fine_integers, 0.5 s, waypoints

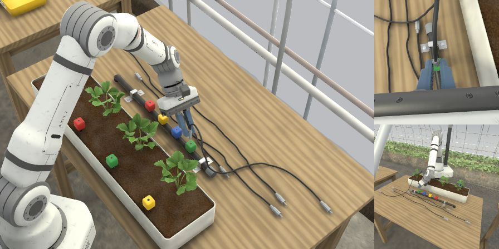R 477 -292 101, -39 -41 -83, -73 69 0, 11. Base. Camera -438 -504 1252, 62 15 -77, 24 -97 1
47682,-29186,10073,10213,-23645,3125,1073,0,0,0

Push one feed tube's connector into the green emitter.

47779,-29574,7673,10219,-23644,3122,0,3,-5,6
